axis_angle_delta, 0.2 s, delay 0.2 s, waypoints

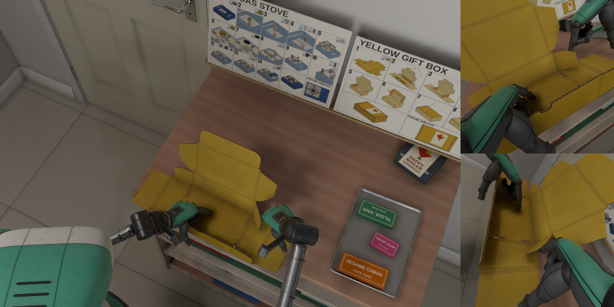R 514 -256 48, 1 -5 -100, 54 84 -4, 71, tips 15 -12 123, 15 103 124, 6 44 74, -10 40 66, -22 39 60. L 446 -49 6, 7 -35 -93, -98 14 -13, 66, tips 16 8 123, 15 -103 124, 6 -44 75, -10 -40 66, -22 -39 59. Base. Camera -6 -404 1437, 44 23 -87, 45 -89 -2

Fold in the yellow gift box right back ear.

right position: -1.1 5.4 0.6; rotation: -0.59 -0.72 -0.35 13.2; gripper: 7.1; thumb: 0.0 0.0 0.0; index: 0.2 0.3 -0.1; middle: 0.0 0.0 0.0; ring: 0.0 0.0 0.0; little: 0.0 0.1 0.0
left position: -0.1 0.2 -1.0; rotation: 0.43 0.86 0.25 1.7; gripper: 5.2; thumb: 0.0 -0.1 0.0; index: -0.1 1.1 0.2; middle: 0.0 0.1 -0.1; ring: 0.0 0.0 -0.1; little: 0.1 0.0 -0.2
base: 0.0 0.0 0.0
